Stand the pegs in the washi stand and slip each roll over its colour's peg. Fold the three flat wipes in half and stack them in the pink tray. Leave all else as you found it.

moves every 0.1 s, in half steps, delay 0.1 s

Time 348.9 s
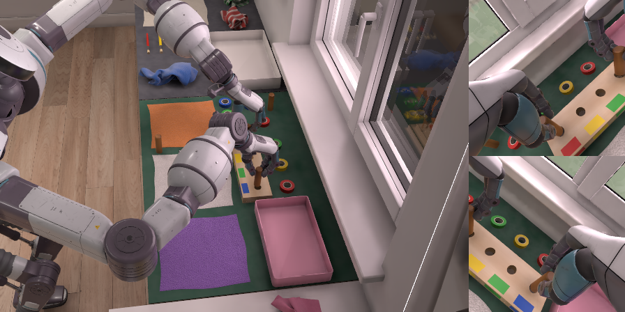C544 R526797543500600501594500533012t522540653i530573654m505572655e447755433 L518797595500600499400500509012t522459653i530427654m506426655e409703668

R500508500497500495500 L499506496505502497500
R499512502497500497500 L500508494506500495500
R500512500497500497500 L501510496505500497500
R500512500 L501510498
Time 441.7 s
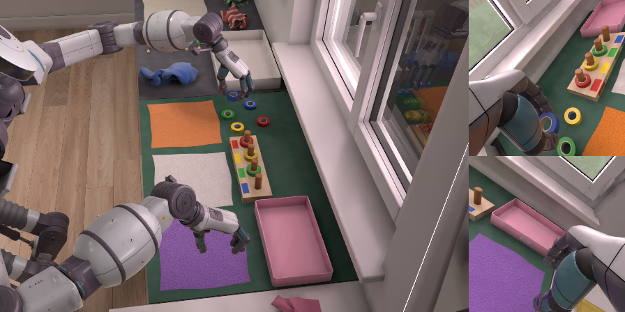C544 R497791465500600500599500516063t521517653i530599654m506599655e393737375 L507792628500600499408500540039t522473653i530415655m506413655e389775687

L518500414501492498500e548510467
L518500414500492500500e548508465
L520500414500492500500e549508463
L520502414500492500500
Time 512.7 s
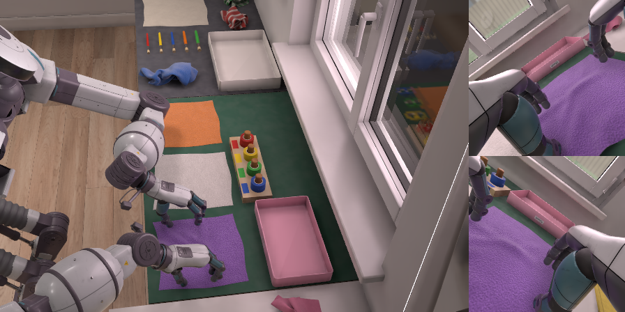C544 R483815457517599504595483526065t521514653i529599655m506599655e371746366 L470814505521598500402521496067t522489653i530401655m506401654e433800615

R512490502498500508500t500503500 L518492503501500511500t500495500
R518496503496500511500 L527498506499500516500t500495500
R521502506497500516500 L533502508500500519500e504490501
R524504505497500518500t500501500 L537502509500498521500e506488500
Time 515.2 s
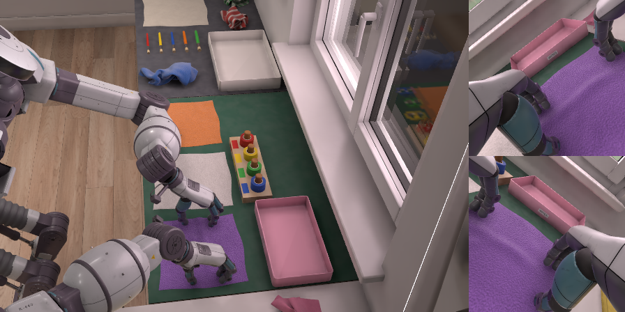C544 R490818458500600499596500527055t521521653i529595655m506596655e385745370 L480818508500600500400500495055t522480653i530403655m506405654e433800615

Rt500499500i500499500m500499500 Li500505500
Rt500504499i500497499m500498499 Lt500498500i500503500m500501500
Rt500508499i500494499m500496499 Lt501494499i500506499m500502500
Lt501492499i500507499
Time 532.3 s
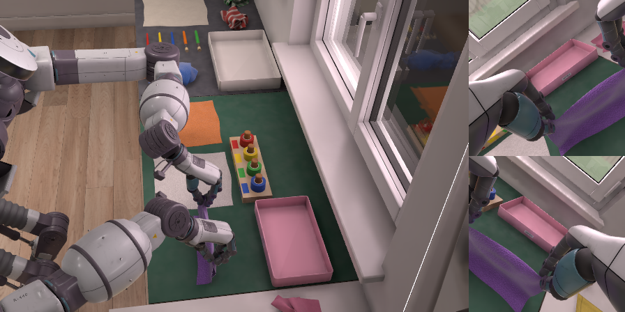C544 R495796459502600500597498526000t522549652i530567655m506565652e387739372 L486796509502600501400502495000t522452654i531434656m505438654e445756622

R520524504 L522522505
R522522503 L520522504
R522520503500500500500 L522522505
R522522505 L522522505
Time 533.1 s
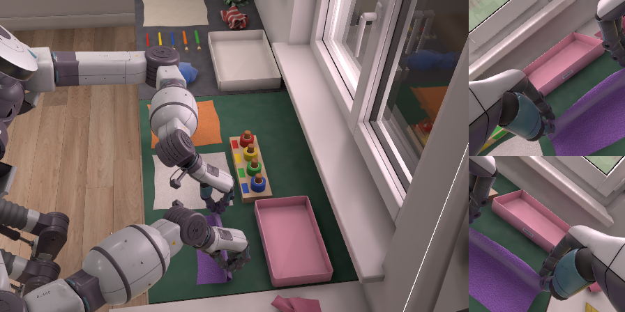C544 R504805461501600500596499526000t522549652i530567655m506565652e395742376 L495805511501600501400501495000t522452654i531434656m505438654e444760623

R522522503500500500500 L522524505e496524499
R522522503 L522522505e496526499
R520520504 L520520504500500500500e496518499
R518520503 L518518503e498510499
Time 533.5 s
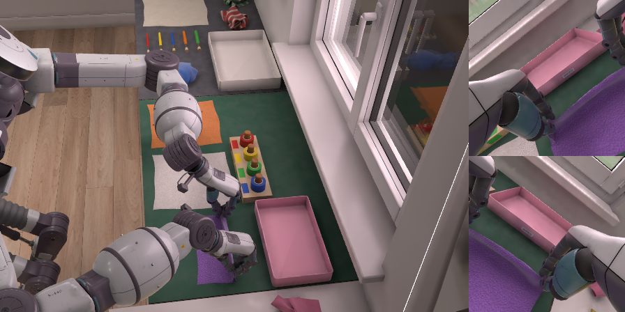C544 R509810462501600500596499526000t522549652i530567655m506565652e399743378 L500810511501600501400501495000t522452654i531434656m505438654e444764623

R516516503500500500500 L516516503e498508499
R514514502 L514514502e500506500
R516510501 L514510502e500502500
R514510502 L512510502
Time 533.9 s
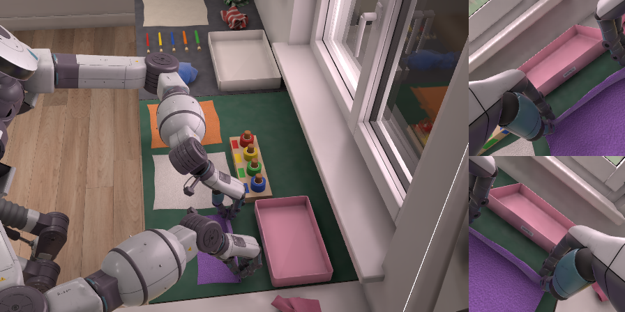C544 R512814462500600500596500526000t522549652i530567655m506565652e402744380 L503813512501600501400501495000t522452654i531434656m505438654e444765622

R512510502 L512510502
R512510502 L512512502
hold
R502502501 L502502501
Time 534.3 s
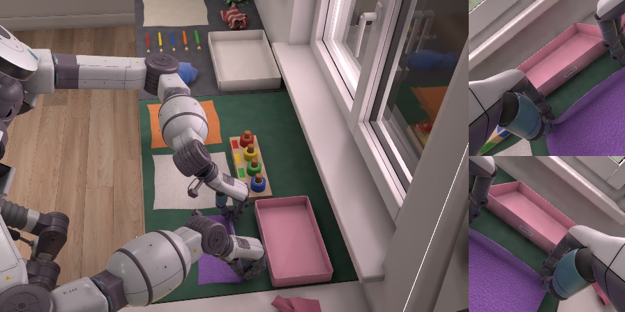C544 R515815463500600500596499526000t522549652i530567655m506565652e404745381 L506816512501600501400501495000t522452654i531434656m505438654e444766622

hold
hold
hold
hold
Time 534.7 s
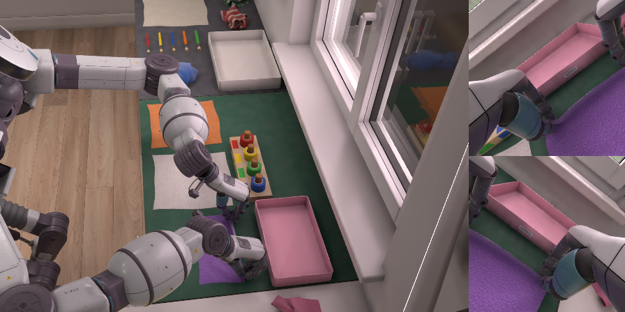C544 R515816463501600500596499526000t522549652i530567655m506565652e404745381 L506816512501600501400501495000t522452654i531434656m505438654e444766622

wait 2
Ri499493497 Lt500484495i499510496m501504498
Rt501501499i500500499m500506501 Lt500493497i499502498m500496499
Rt500487501i500513500m500516502 L502500501t499509499i499487500m500487500
R502500501t500477501i500521500m500517501 L502500501499500502500t499521499i499481500m500474501
Rt500479502i500519501m500516501 Lt499523500i500483500m501479500
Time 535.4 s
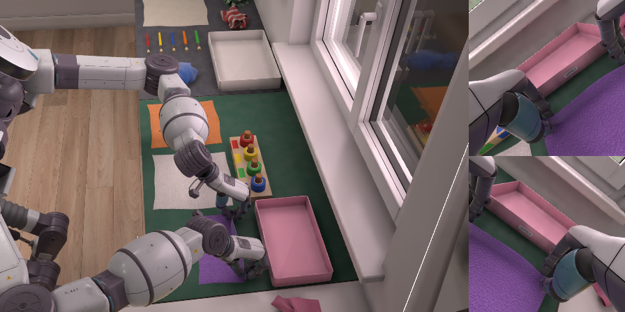C544 R515816463501600500596499526021t522538653i530579654m506579654e404745381 L506816512500600500400500495017t521460653i530422655m505424655e444766622

Rt500488500i500511500m500511500 Lt500514500i500487499m500486500
Lm500495500
Rt500498500m500503500
L502500501i500499500
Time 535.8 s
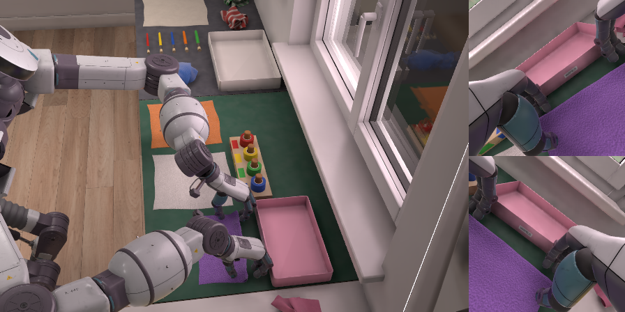C544 R515816463501600500596499526044t522526653i530590654m506590654e404745381 L506816512500600500400500495044t521474653i530410654m506410655e444766622

R502500501
hold
hold
R500500500499500502500
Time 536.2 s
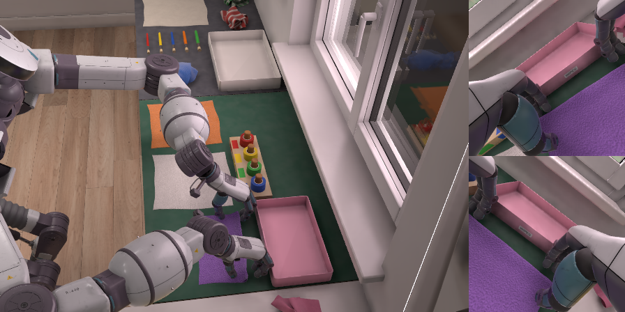C544 R516816463501600500596499526045t521525653i530590654m506590654e404745381 L506816513500600500400500495044t521474653i530410654m506410655e444766622

L502500501
R502500501
hold
hold
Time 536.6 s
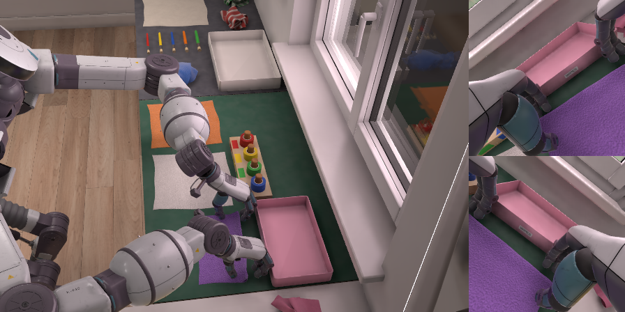C544 R516816463500600500596500526045t521525653i530590654m506590654e405745381 L507816513500600500400500495044t521474653i530410654m506410655e444766622

hold
Rt500505500i500497500m500497500 L502500499t500496500i500503500m500504500
R498500499501500498500t500506500i500496500m500496500 L504500499t500495500i500504500m500505500
R498498499t500506500i500496500m500496500 L504498499t500495500i500504500m500505500
Ri500496500m500496500 L504498499499500498500t500496500i500504500m500504500
R498498499501498498500i500499500m499500500 L504498499t500499500i501500500m500501500
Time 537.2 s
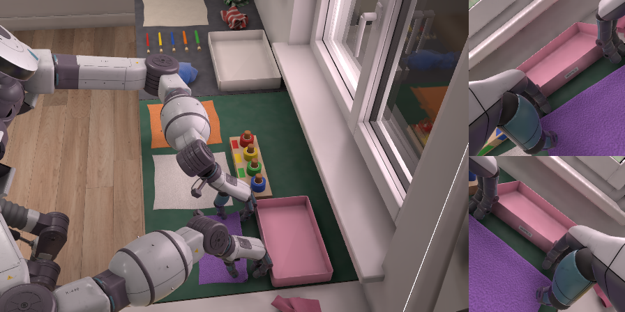C544 R516815463501600500596499526034t522531653i530586654m506586654e404745381 L507815512500600500400500495034t521469653i530414654m506415655e444766622

R498498499t500505499i500497500m500499500e495492496 L504500499501500498500t500496499i500502499m500502499
R498498499t500501500i500499500m500498500 L504498499t500499500i500502500m500501500
R498498499t500502500i500499500m500499500 L504498499t500499500i500501500m500501500
Rt500498500m500499500 Lt500496499i500502500m500502500
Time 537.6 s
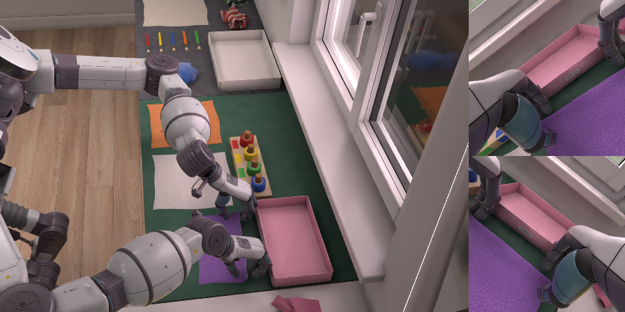C544 R515815463501600500596499527029t522534653i530583654m506584654e404744381 L508815512501600500400501495030t522467653i530416654m506417654e444766621

Lt500501500i500501500m500499500
Lm500499500
Lt500502501
hold
R500504500 L500504500
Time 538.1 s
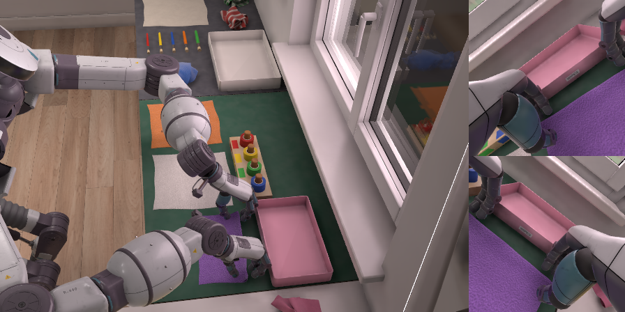C544 R515815463501600500596499527031t522533653i530583654m506584654e404744381 L509815512501600500400501495030t521467653i530417654m506417654e444766621

R500506500 L500506500
R500508500 L500508500
R500508500 L500510500
R500510500 L500510500
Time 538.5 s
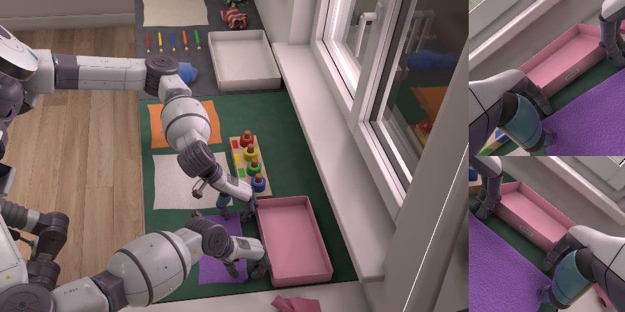C544 R515816463501600500596499527031t522533653i530583654m506584654e404744381 L509816512502600500400502495029t522467653i530417654m506417654e444767621

R500508500 L500508500
hold
R500502500 L498502499
hold
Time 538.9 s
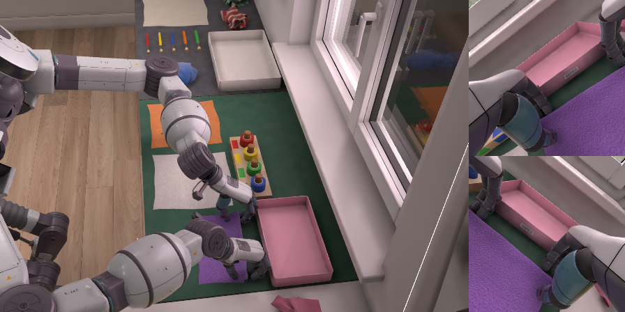C544 R515818463501600500596499527031t522533653i530583654m506584654e404745381 L509818512501600500400501495029t522467653i530417654m506417654e443768621

hold
hold
R499496502
R500494506 Lt500501500
R501496509 L500502500
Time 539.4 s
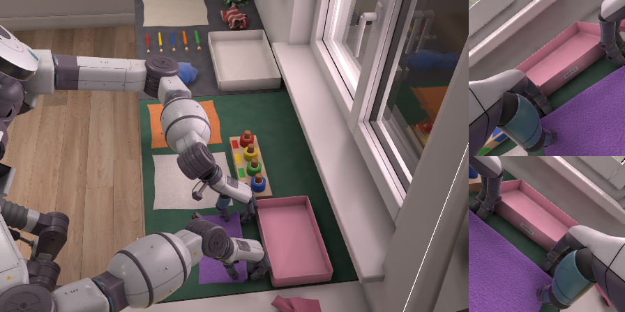C544 R515817463501600500596499527031t522533653i530583654m506584654e404745381 L509818512501600500400501495029t522467653i530417654m506417654e443768621

R501500511
R500506506
R501508504
hold
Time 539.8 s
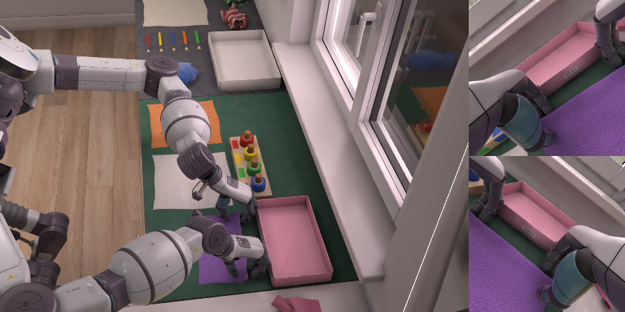C544 R515818464501600500596499527031t522533653i530583654m506584654e405745381 L509818512501600500400501495030t522467653i530417654m506417654e443768621

R500502500 Lt499501500
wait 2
R502502501t500501500i500499500m500499500 L502502499t500499500m500502500
R506502502t500504500i500496500m500496500 L506502500t500495500i500503500m500505500
R508502502i500496500
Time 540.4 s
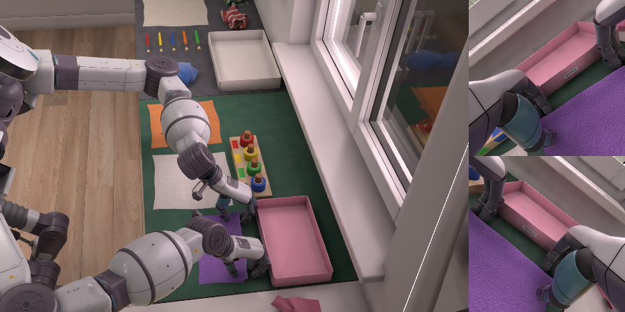C544 R515818465501600500596499527030t522533653i530583654m506583654e405745382 L509818512501600500400501495029t521467653i530417654m506418654e444768621

R508502502t500504500i500496500m500496500 L506502502t500495500i500503500m500505500
R506502502t499500500i500496500m500496500 L508502500t500496500i500503501
R506502502t500504499i500498500m500499500 L508502500i500503501
Rt501508498i500496499m500499499 Li500500499e499494502
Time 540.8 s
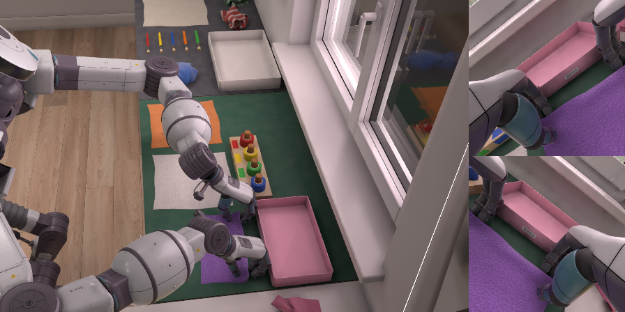C544 R517818465501600500596499527023t521534653i530577655m506578654e406745382 L510818512501600500400501495021t521464654i530421655m506424654e444768621

R504504499t501510498i500496499m500499500 Lt501492498i500503498m500503499
R502502499m500499500 Lt501489498i500504499m500504499
Rm500499500 Lt501492498
Rt500503500i500499500m500498500
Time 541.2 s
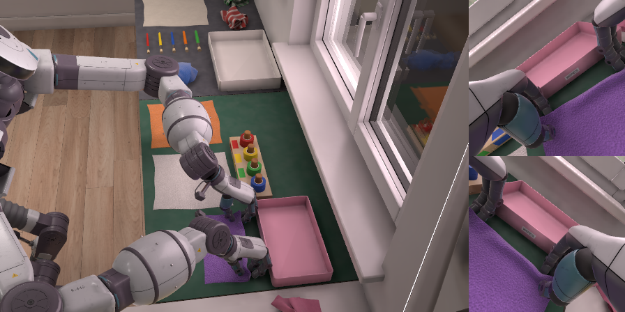C544 R517818465501600500596499527013t522542652i530573654m506577654e407745383 L510818512501600500400501495010t522456652i530425654m506427654e444767621

Rt500503500i500498500 Lm500501500
Lt500501500i500499500
Rt500504499i500497499m500498499 Lt499502501m500500501
Rt500502500i500498500m500498500 Lt499503501
Rt499500500i499500500m500499500 Li500499501
Rt499498501i500501501
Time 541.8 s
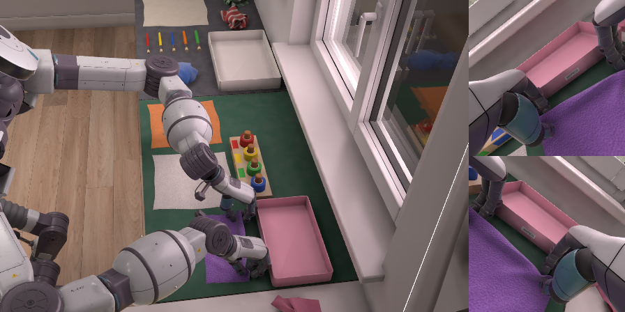C544 R517818465501600500596499527007t522545652i530571654m506574654e406745383 L510818512502600500400502495008t522455652i530425654m506428654e444767621

Lt500502501
Rt500498501
hold
Rm500500501
Rt499500500i500499500m500499501 Lt500499500i500502500m500501500
R502502501t500504499i500496499m500498500 L502502501t500495499i500504499m500503499
R504502501t500506499i500495499m500497499 L504502501t500493498i500505498m500503499
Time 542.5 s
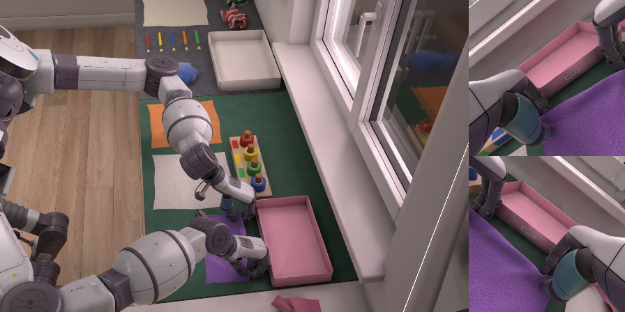C544 R517818465501600500596499527008t522545652i530571654m506573655e407745383 L510818512501600500400501495008t522456653i530425655m506428654e444767621

R504502501i500496499m500497499 L506502500m500503499
R506502502t500505499i500497499
Rt500504499m500498500 L504500499i500501500
R504502501i500497499
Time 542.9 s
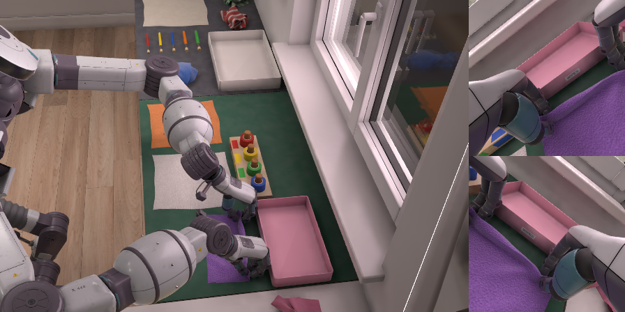C544 R518818465501600500596499527002t522547652i530568654m506571654e407745383 L511818512502600500400502495000t522451651i530429653m506432653e444767621

hold
Rt500505498m500498499 L502502501i500502500
hold
Lt500497499
Rt500505499
Ri499496499 Lm500501500
Rt500508497i499495498m500498499 Lt501494499i500504499
Rt501509497i500494498 Lt501494498m500502499
Rm500497499 Lt501493498
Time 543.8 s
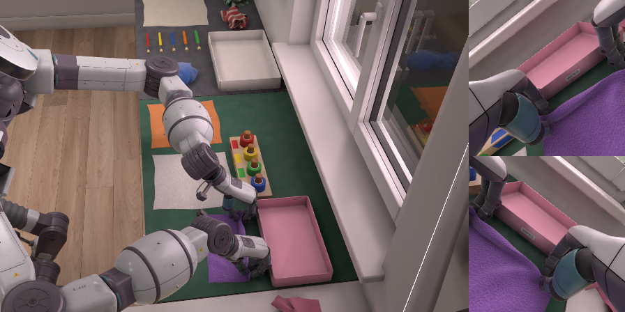C544 R518818465501600500596499527000t522548652i530568654m506569653e407745383 L512818512502600500400502495000t522450651i530430654m506433653e444767621

Li500505498
Lm500502500
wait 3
R500494500 L500494500
R501488498 L500486500
R502482499 L498482499
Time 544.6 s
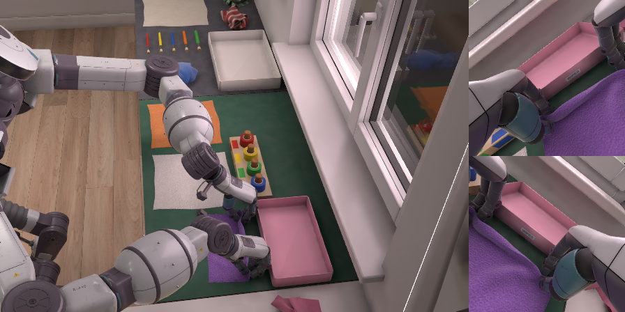C544 R518817465501600500596499527000t522548652i530568654m506568653e407745383 L512817512501600500400501495000t522450651i530430653m506434653e444767621

R501482498 L498482499
R501482498 L500482500
R501482498500502500500 L500480500
R501482498 L498482499
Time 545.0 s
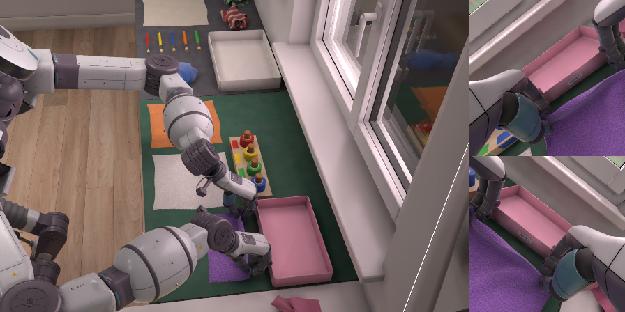C544 R519813465501600501596498527000t522548652i530568654m506568653e407744383 L511813512502600500400502495000t522450651i530430653m506434653e444765621

R501480498 L498482499e503484503
R501478498e500486500 L499478498
R501474498 L499472498
R501468498 L499466498
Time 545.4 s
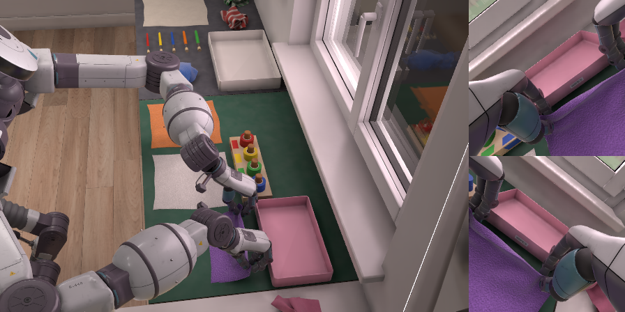C544 R519808465502600501596498526000t522548652i530568654m506568653e406742382 L511808512502600500400502495000t522450651i530430653m506434653e445762621

R499464496 L499464498
R499460496 L497460495499500502500
R499458496499500502500 L497460495
R499460496 L499460498
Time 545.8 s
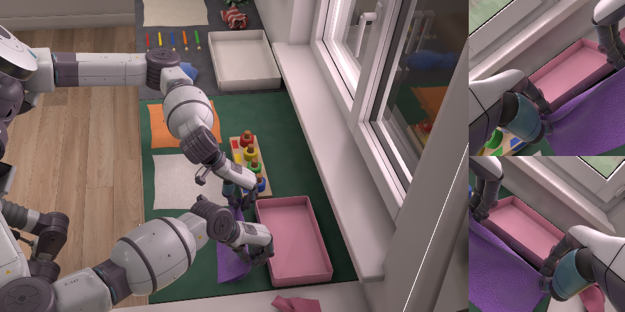C544 R518800464501600500596499526000t522548652i530568654m506568653e405739382 L510800511501600500400501495000t522450651i530430653m506434653e446758620

R501460496 L499462498e503476497
R499460496 L497460495e503474497
R499458496 L497458495e504474495
R499460496 L497460495e504478495
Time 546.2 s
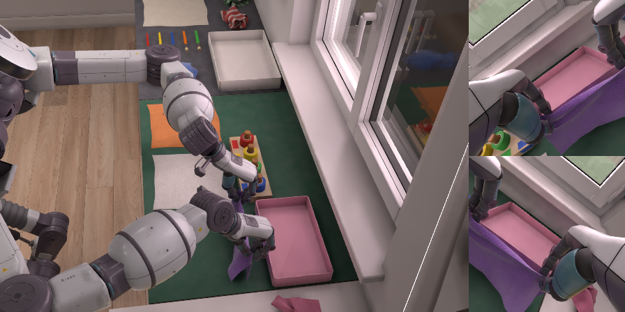C544 R518791463501600500596499526000t522548652i530568654m506568653e405737382 L510791510501600500400501495000t522450651i530430653m506434653e446753619

R499462496 L497460495e504478495
R499468496 L499468496
R501476496 L499476498
R501486498e498488499
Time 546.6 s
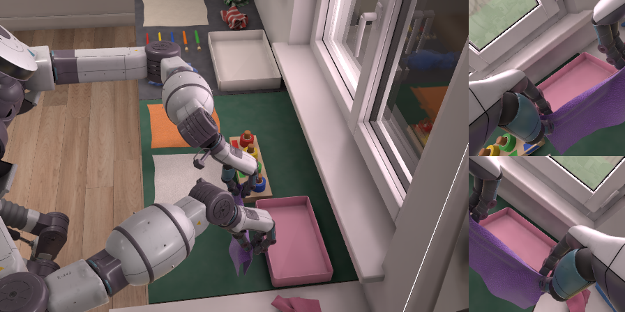C544 R518784462501600500596499526000t522548652i530568654m506568653e404735381 L509784510501600500400501495000t522450651i530430653m506434653e447750618

L500496500
hold
hold
hold
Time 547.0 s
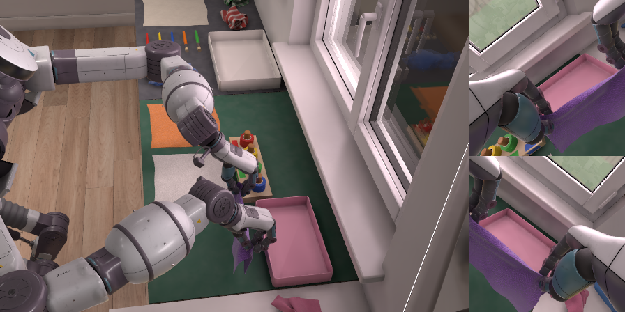C544 R518784462501600500596499526000t522548652i530568654m506568653e404734382 L509784510501600500400501495000t522450651i530430653m506434653e447750618

hold
hold
hold
hold
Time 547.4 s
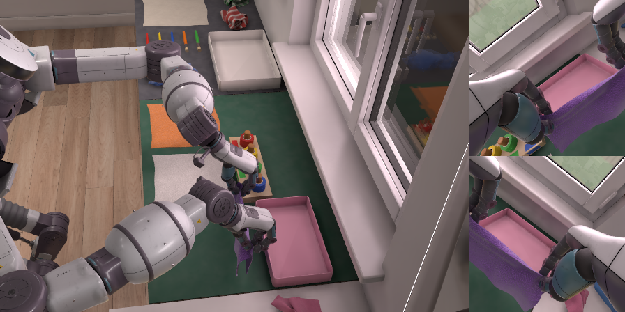C544 R518784462501600500596499526000t522548652i530568654m506568653e404734382 L509784510501600500400501495000t522450651i530430653m506434653e447750618

hold
hold
hold
hold
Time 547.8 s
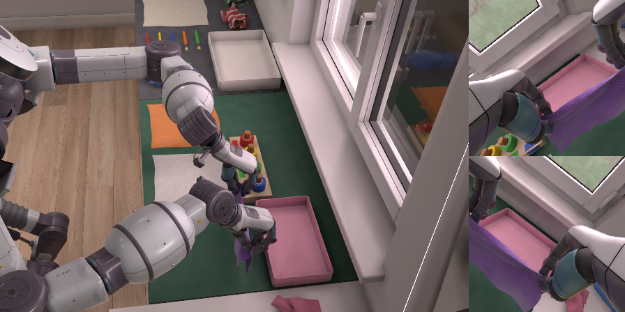C544 R518784462501600500596499526000t522548652i530568654m506568653e404734382 L509784509501600500400501495000t522450651i530430653m506434653e447750618

hold
hold
hold
hold
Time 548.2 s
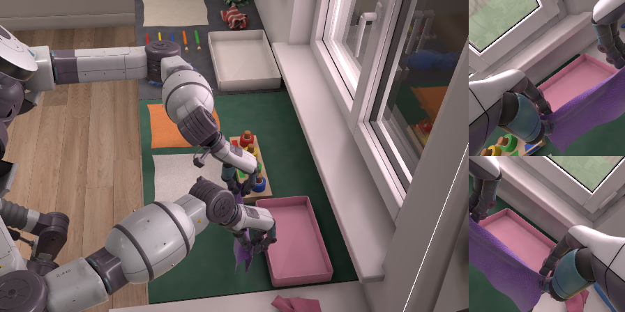C544 R518784462501600500596499526000t522548652i530568654m506568653e404734382 L509784510501600500400501495000t522450651i530430653m506434653e447750618

hold
hold
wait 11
R506498502501500498500 L506498502501500498500
R514494502502500494500 L512494502500500494500
